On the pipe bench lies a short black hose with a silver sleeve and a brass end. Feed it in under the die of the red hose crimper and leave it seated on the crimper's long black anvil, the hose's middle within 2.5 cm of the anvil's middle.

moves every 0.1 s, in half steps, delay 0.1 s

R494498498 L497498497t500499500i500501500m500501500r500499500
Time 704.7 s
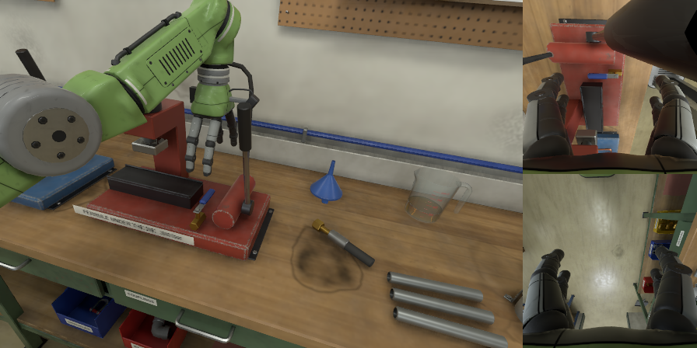C531 R535557219500600500526500596126t518426647i518574647m482574647r482426647e464519200 L479568382500600500474500403126t518574647i518426647m482426647r482574647e439533321

L496488502503500500500t500494500i500506500m500506500r500494500
L498470509507502498500t500488500i500512500m500512500r500488500
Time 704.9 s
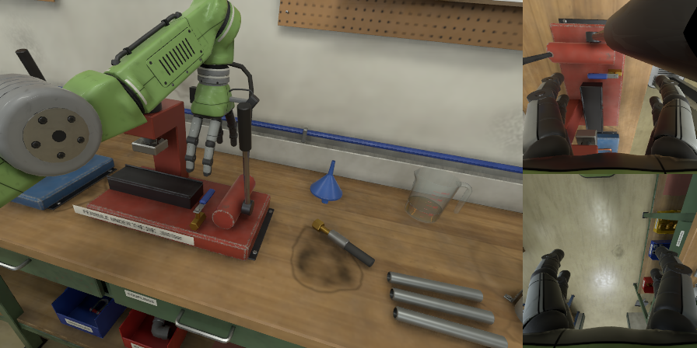C531 R535557219500600500526500597126t518426647i518574647m482574647r482426647e464519200 L479568382500600500474500403126t518573647i518427647m482427647r482573647e439533321

Re502500501 L499444514511504496500t500489500i500512500m500512500r500488500e502464501
Re502502501 L499420517517508495500t500491500i500511500m500511500r500489500e501452498
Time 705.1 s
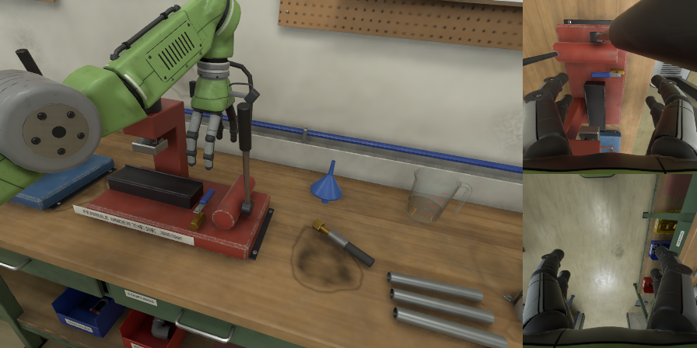C531 R535557219500600500526500597126t518426647i518574647m482574647r482426647e464519200 L480564383501600503473503404114t518565647i518435647m482435647r482565647e439532321

L501402514521514494500t500494500i500511500m500511500r500489500
L505394509521520494500t500495500i500511500m500511500r500489500
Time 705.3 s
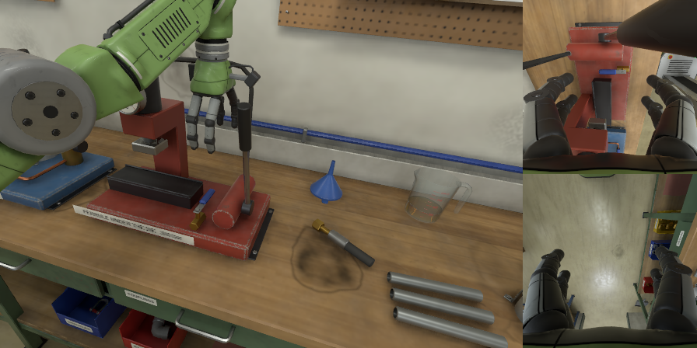C531 R535557219500600500526500597126t518426647i518574647m482574647r482426647e464519200 L480555386503599510470510405103t518560647i518441647m482441647r482559647e439526321

L512390504522524492500t500495500i500511500m500511500r500489500
L518390500522528492500t500493500i500511500m500511500r500489500
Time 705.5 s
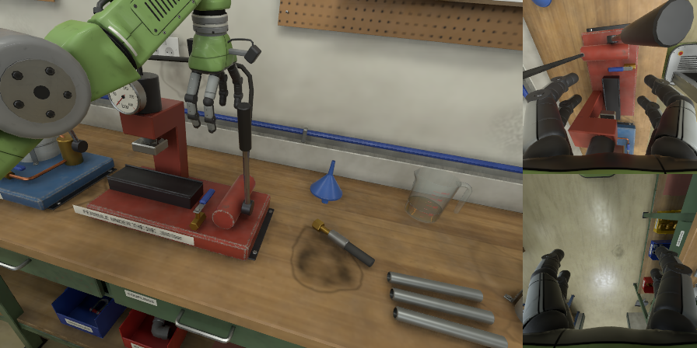C531 R535557219500600500526500597126t518426647i518574647m482574647r482426647e464519200 L481543387507598517463518409092t518556647i518448647m482448647r482552647e439521321

L531398494520530491500t500492500i500511500m500511500r500489500
L544408487519530490500t500491500i500512500m500512500r500488500
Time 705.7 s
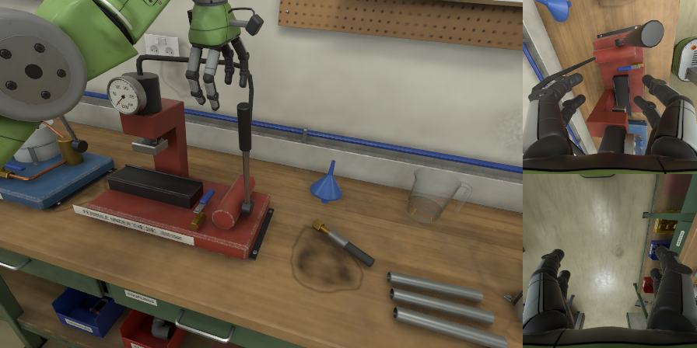C531 R535557219500600500526500596126t518426647i518574647m482574647r482426647e464519200 L484532387512596524454527415081t518552647i518455647m482455647r482545647e440517320

L562428481516530490500t500491500i500505500m500505500r500495500
Re500500500 L579448476513532490500t500491500i500505500m500505500r500495500e534482497
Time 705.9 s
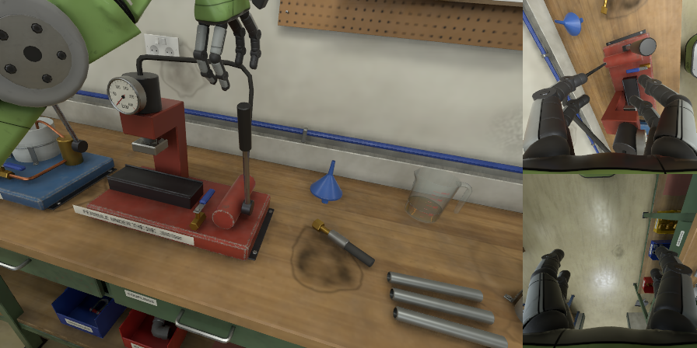C531 R535557219500600500526500596126t518426647i518574647m482574647r482426647e464519200 L490523386519594528446534423069t518546647i518462647m482462647r482538647e441513320

L591474471510528490500t500492500i500504500m500504500r500496500e539494496
L598498469509522492500t500500499i500502500m500502500r500498500e545510495
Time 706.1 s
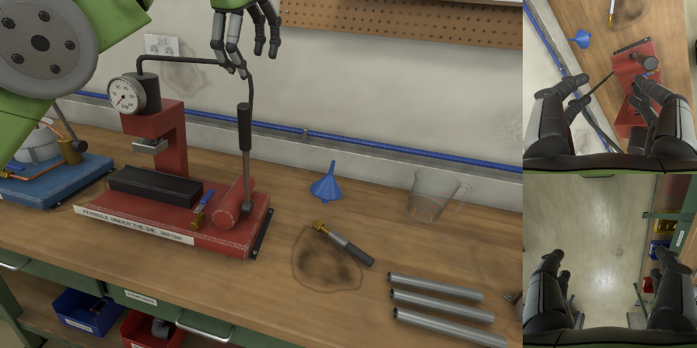C531 R535557219500600500526500597126t518426647i518574647m482574647r482426647e464520200 L499518383525592530438539431062t518541647i518463647m482463647r482537647e445510319

Re502496501 L598520469505518494500t500492498i500515497m500515497r500485497e552528496
Re500494500 L596536470504514495500t500497500i500501500m500501500r500499500e552536496
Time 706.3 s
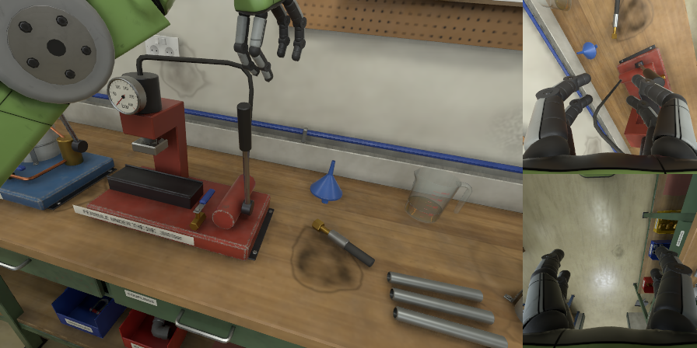C531 R535557219500600500526500596126t518426647i518574647m482574647r482426647e464520200 L510519380529591530434541437059t518540646i518465647m482465647r482535647e449511318

L592546472504510495500t500495500e550536492
Re500496500 L590554472504508495500t500499501i500494501m500494501r500506501e549540491
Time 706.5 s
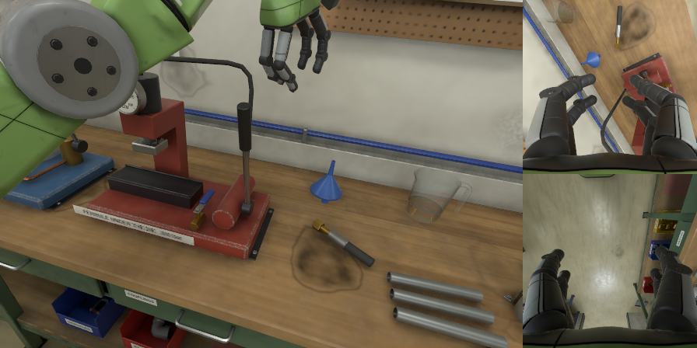C531 R535557219500600500526500596126t518426647i518574647m482574647r482426647e464519200 L521523377531590529432543441049t518535646i518470646m482470646r482529646e455514318

L585558471
L584562473503504497500
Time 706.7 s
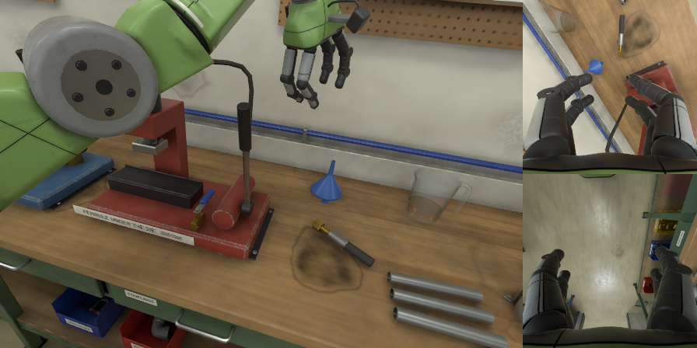C531 R535557219500600500526500596126t518426647i518574647m482574647r482426647e464519200 L531529374533590529430544443052t518534646i518467647m482467647r482533647e460517317

L583568474
L581570473
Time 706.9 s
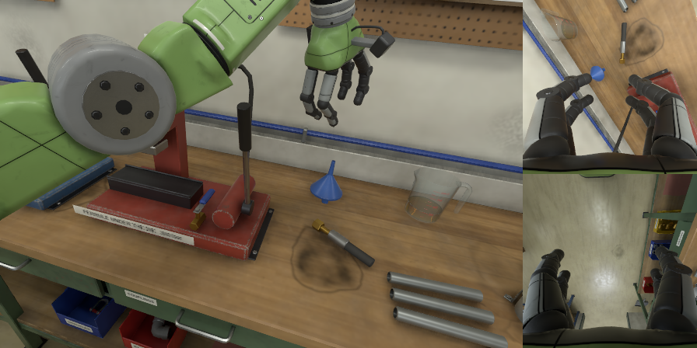C531 R535557219500600500526500596126t518426647i518574647m482574647r482426647e464519200 L540536371533590529430544444052t518534647i518466647m482466647r482534647e464521315

L578572473501500496500
L577574475502500494500
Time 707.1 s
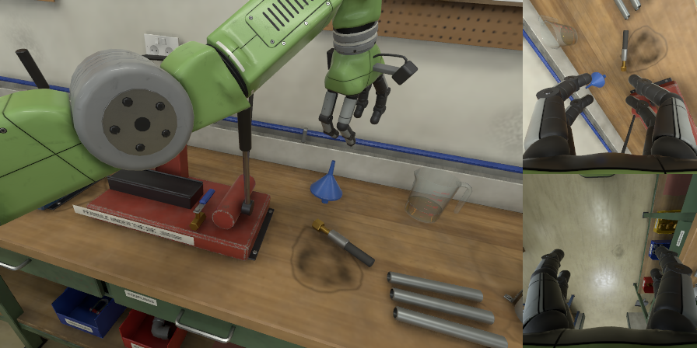C531 R535557219500600500526500596126t518426647i518574647m482574647r482426647e464519200 L549543368533590529430544444052t518534647i518466647m482466647r482534647e469523314

L571572476504498495500
L565566478504496495500
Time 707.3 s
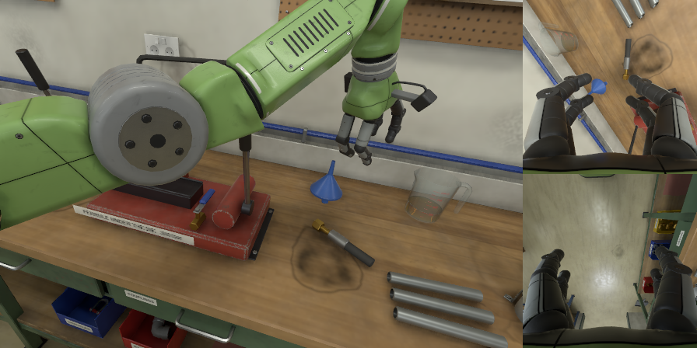C531 R535557219500600500526500596126t518426647i518574647m482574647r482426647e464519200 L558551366534589530430545444052t518534647i518466647m482466647r482534647e473526312

L552556483
L537544486502496494500
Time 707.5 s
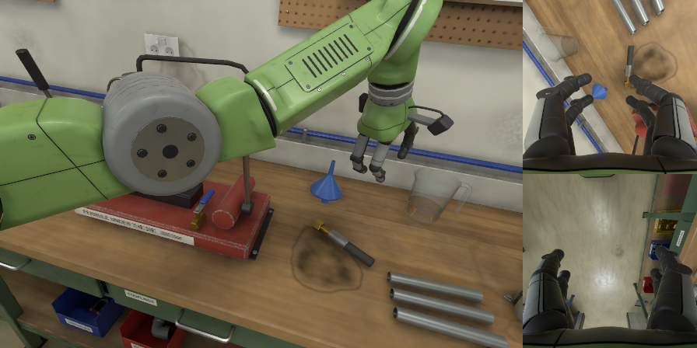C531 R535557219500600500526500596126t518426647i518574647m482574647r482426647e464519200 L565558363535589531431546444052t518534647i518466647m482466647r482534647e477527311

L522528489
L508516494503498497500
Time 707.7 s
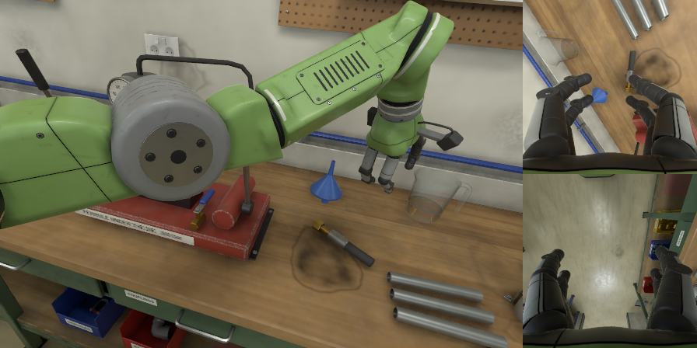C531 R535557219500600500526500596126t518426647i518574647m482574647r482426647e464519200 L569562362535588532433548443052t518534647i518466647m482466647r482534647e479528310

hold
hold
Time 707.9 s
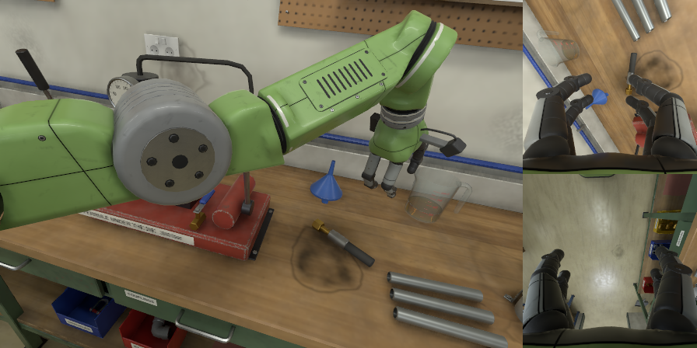C531 R535557219500600500526500596126t518426647i518574647m482574647r482426647e464519200 L570563362536587533433548443052t518534647i518466647m482466647r482534647e479528309

L496498499
hold
hold
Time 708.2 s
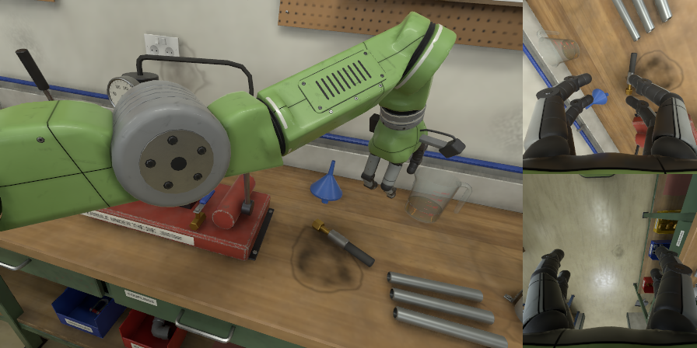C531 R535557219500600500526500596126t518426647i518574647m482574647r482426647e464519200 L570563362536587533434549443052t518534647i518466647m482466647r482534647e479529309

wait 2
L491496495
hold
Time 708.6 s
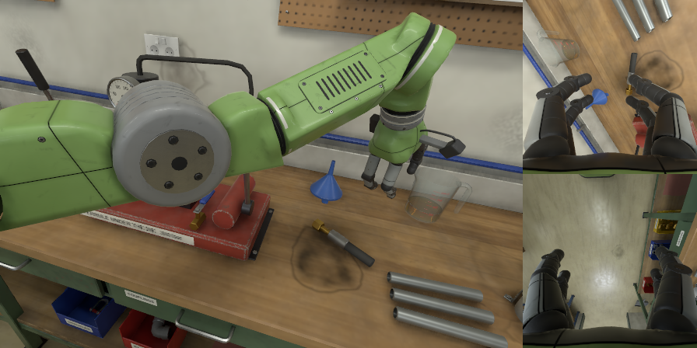C531 R535557219500600500526500596126t518426647i518574647m482574647r482426647e464519200 L570563362536587533434549443052t518534647i518466647m482466647r482534647e479529309

L493496497
hold
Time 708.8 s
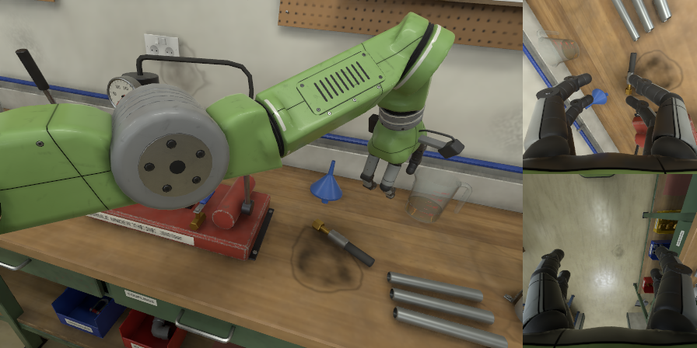C531 R535557219500600500526500596126t518426647i518574647m482574647r482426647e464519200 L569563362536587533434549443052t518534647i518466647m482466647r482534647e479530309

hold
hold
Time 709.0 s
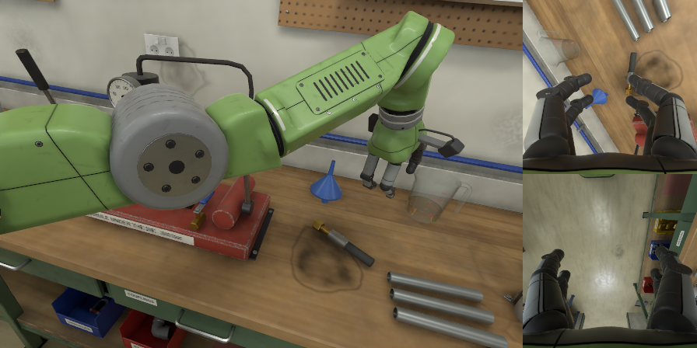C531 R535557219500600500526500596126t518426647i518574647m482574647r482426647e464519200 L569563362536587533434549443052t518534647i518466647m482466647r482534647e479530309

R493502497 L497500497
R493510497e500510500 L497508497e504504501
R493522497e500522500 L496520499e504516501
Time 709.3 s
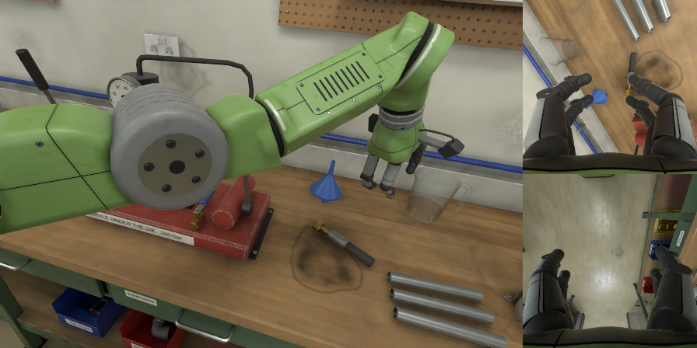C531 R535558219500600500526500596126t518426647i518574647m482574647r482426647e464519200 L569563362536587533434549443052t518534647i518466647m482466647r482534647e479530309

R493532497e500532500 L494532498e504530501
R493542497e500540500 L497540497e503536500
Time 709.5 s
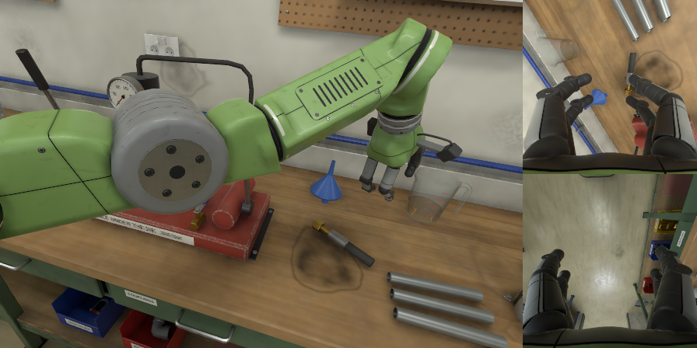C531 R535560219500600500526500596126t518426647i518574647m482574647r482426647e464522200 L569566362536587533434549443052t518534647i518466647m482466647r482534647e479532309

R493548497e500544500 L497546497e503540500
R494544498e500540500 L497542497e503538500
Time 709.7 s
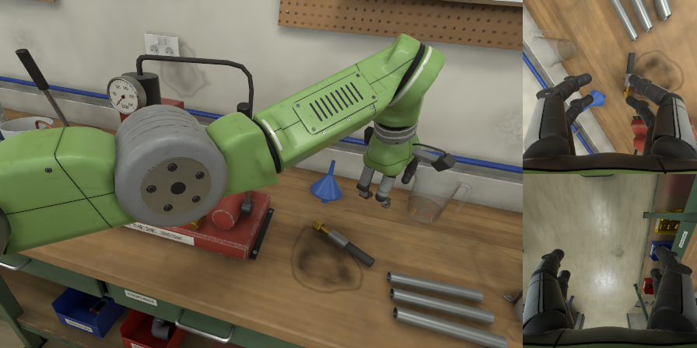C531 R535565219500600500526500596126t518426647i518574647m482574647r482426647e464526200 L569570362536587533434549443052t518534647i518466647m482466647r482534647e479536309

R494538498e502538501 L494538498e504538501
R493538497e500540500 L494540498e504540501
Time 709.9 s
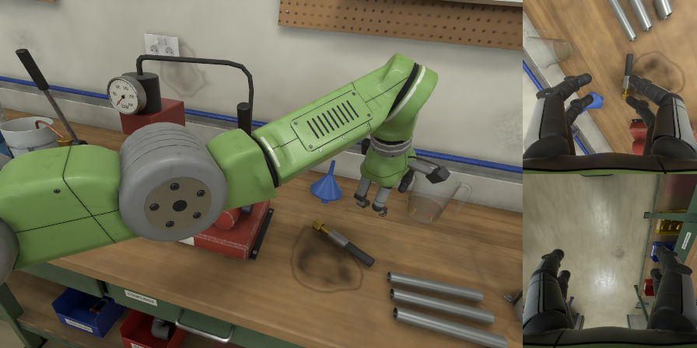C531 R535570219500600500526500597126t518426647i518574647m482574647r482426647e464531200 L569576362536587533434549443052t518534647i518466647m482466647r482534647e479541309

R493538497e500538500 L494540498e504538501
R493538497e500538500 L497538497e504536501
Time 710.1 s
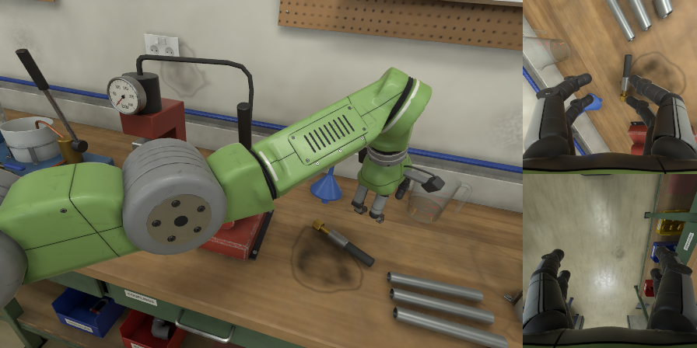C531 R535574219500600500526500596126t518426647i518574647m482574647r482426647e464536200 L569580362536587533434549443052t518534647i518466647m482466647r482534647e479545309

R493536497e500536500 L497536497e504534501
R493534497e500534500 L497532497e504530501
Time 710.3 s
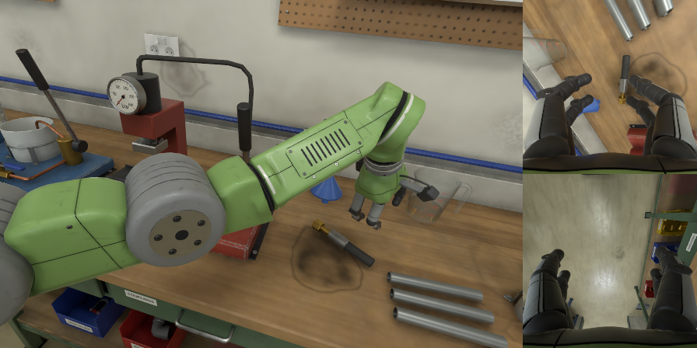C531 R535579219500600500526500596126t518426647i518574647m482574647r482426647e464540200 L569584362536587533434549443052t518534647i518466647m482466647r482534647e479550309

R494532498e500532500 L497530497e504530501
R494536498e500536500 L494536498e504534501
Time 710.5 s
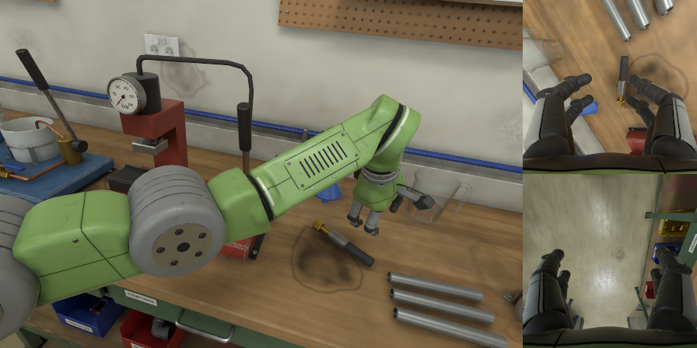C531 R535583219500600500526500596126t518426647i518574647m482574647r482426647e464544200 L569588362536587533434549443052t518534647i518466647m482466647r482534647e479553309

R494536498e500536500 L494536498e504536501
R494536498e500538500 L496536499e504536501
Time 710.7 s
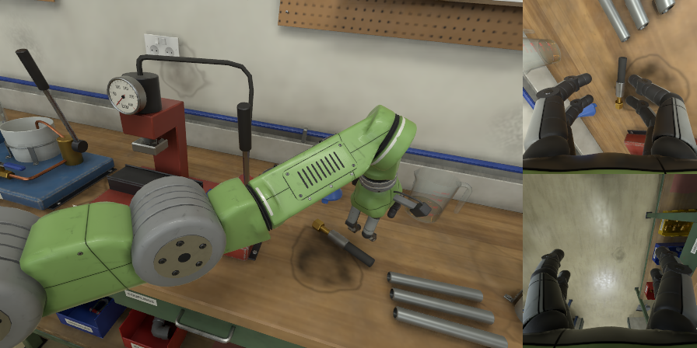C531 R535587219500600500526500597126t518426647i518574647m482574647r482426647e464548200 L569592362536587533434549443052t518534647i518466647m482466647r482534647e479557308

R493542497e500542500 L497540497e504538501
R493538497e500538500 L497538497e504536501
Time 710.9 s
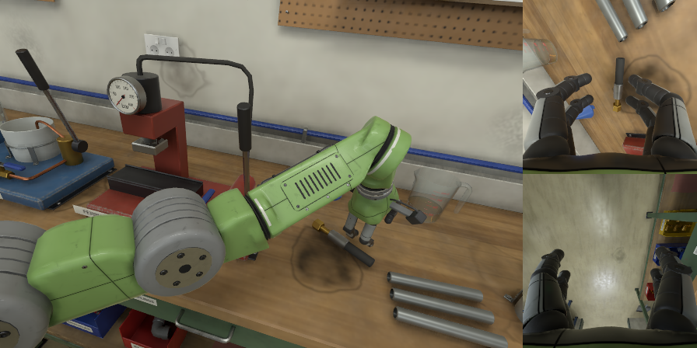C531 R535591219500600500526500596126t518426647i518574647m482574647r482426647e464552200 L569597362536587533434549443052t518534647i518466647m482466647r482534647e479562309

R494534498e500534500 L497532497e504532501
R494534498e500534500 L496532499e504534501
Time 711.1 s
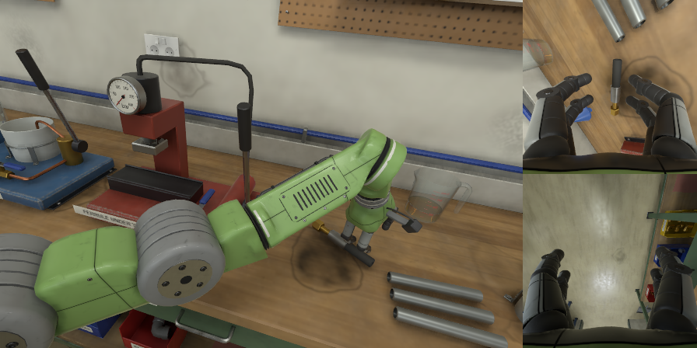C531 R535595219500600500526500596126t518426647i518574647m482574647r482426647e464557200 L569601362536587533434549443052t518534647i518466647m482466647r482534647e479566309

R493538497e500536500 L496536499e504536501
R493532497e500534500 L497534497e504532501
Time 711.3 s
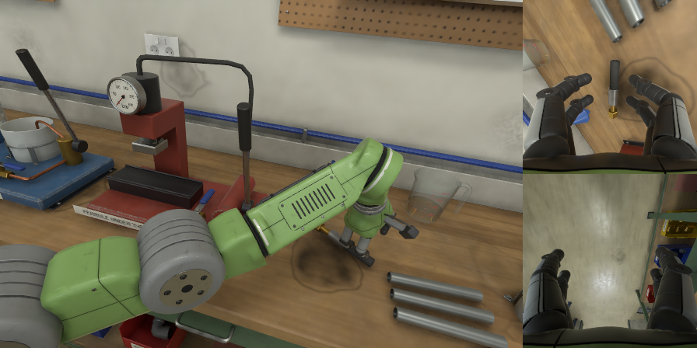C531 R535599219500600500526500596126t518426647i518574647m482574647r482426647e464561200 L569605362536587533434549443052t518534647i518466647m482466647r482534647e479570309

R494530498e500532500 L497530497e503530500
R494526498e502528501 L495526496e504528501
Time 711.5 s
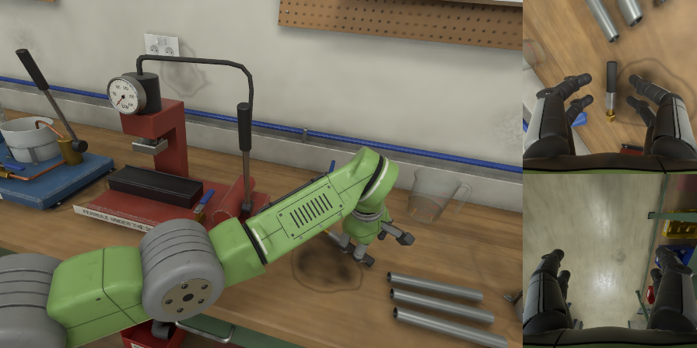C531 R535603219500600500526500596126t518426647i518574647m482574647r482426647e464565200 L569609362536587533434549443052t518534647i518466647m482466647r482534647e479574309

R494518498e500520500 L496516499e504520501
hold
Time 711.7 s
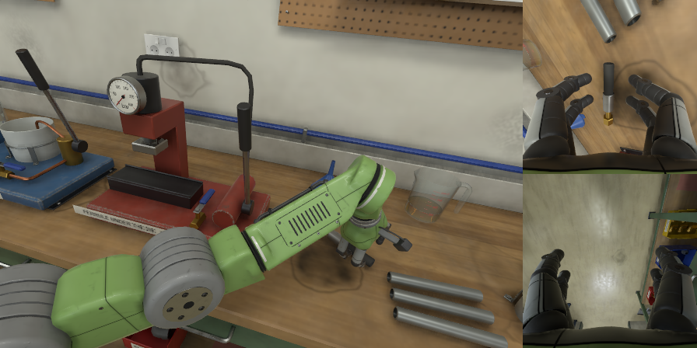C531 R535606219500600500526500596126t518426647i518574647m482574647r482426647e464568200 L569612362536587533434549443052t518534647i518466647m482466647r482534647e479578309

R493500497 L496498499
hold
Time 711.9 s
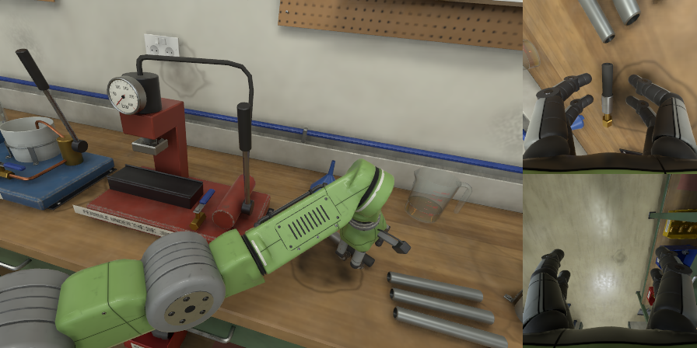C531 R535607219500600500526500596126t518426647i518574647m482574647r482426647e464569200 L569613362536587533433549443052t518534647i518466647m482466647r482534647e479579309

hold
hold
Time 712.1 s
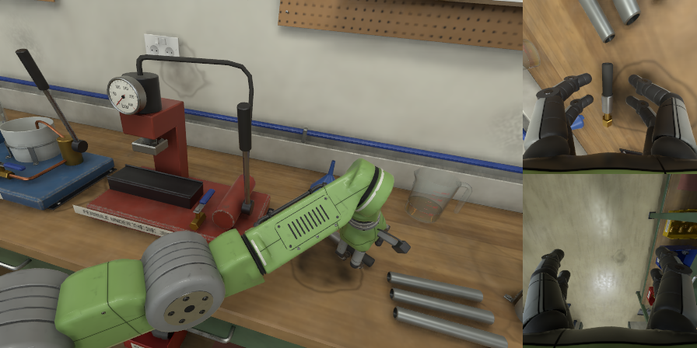C531 R535607219500600500526500596126t518426647i518574647m482574647r482426647e464569200 L569613362536587533434549443052t518534647i518466647m482466647r482534647e479579309

L505514507t500497500i500503500m500503500r500497500
L511530514501502498500t500495500i500505500m500505500r500495500
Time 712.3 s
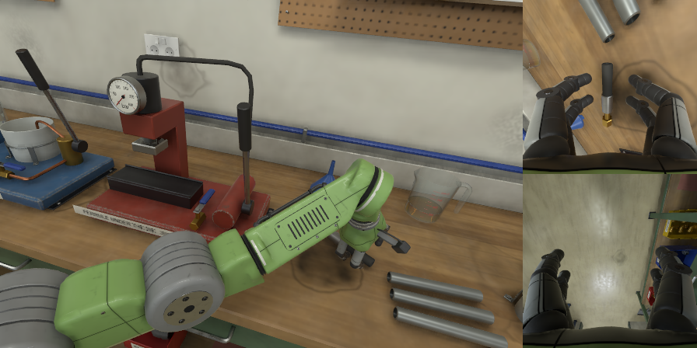C531 R535607219500600500526500596126t518426647i518574647m482574647r482426647e464569200 L569613362536587533434549443052t518534647i518466647m482466647r482534647e479579309

L516544521t500495500i500505500m500505500r500495500
L518546522501502498500t500495500i500505500m500505500r500495500
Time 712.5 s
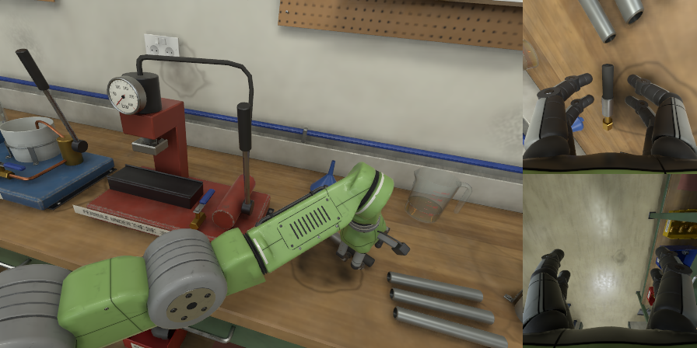C531 R535607219500600500526500596126t518426647i518574647m482574647r482426647e464569200 L570616364536587533433549444048t518531647i518468647m482468647r482532647e480578310

L515538517t500495500i500505500m500505500r500495500
L510528510t500495500i500505500m500505500r500495500
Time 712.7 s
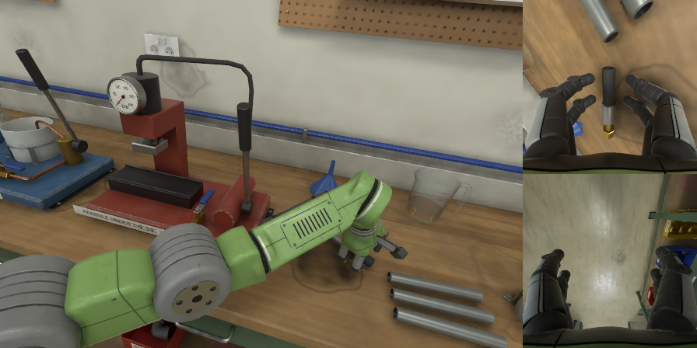C531 R535607219500600500526500596126t518426647i518574647m482574647r482426647e464569200 L573622366536587533433549444042t518528647i518471647m482471647r482529647e481576311

L505516504t500495500i500505500m500505500r500495500
L500508500t500495500i500505500m500505500r500495500
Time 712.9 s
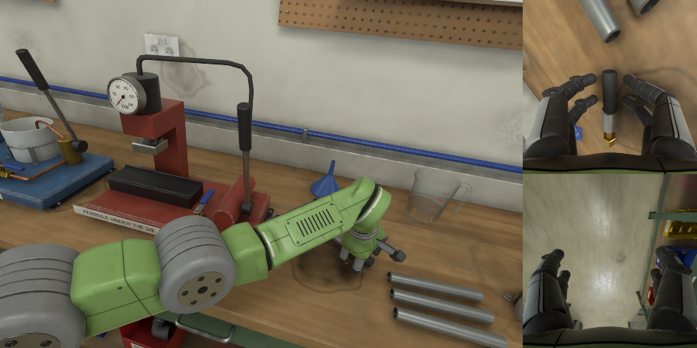C531 R535607219500600500526500596126t518426647i518574647m482574647r482426647e464569200 L575625368536587533433549444035t518525647i518474647m482474647r482526647e482573312

Lt500495500i500505500m500505500r500495500
L496504499501500498500t500502500i500505500m500505500r500495500
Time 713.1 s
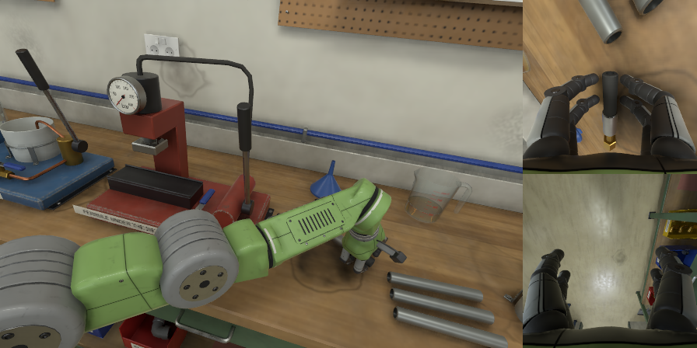C531 R535607219500600500526500596126t518426647i518574647m482574647r482426647e464569200 L575626368537587533433549444028t518521646i518477647m482477647r482523647e483572312

Li500501500m500505500r500495500
L494502498t500494498i500509497m500509497r500492497
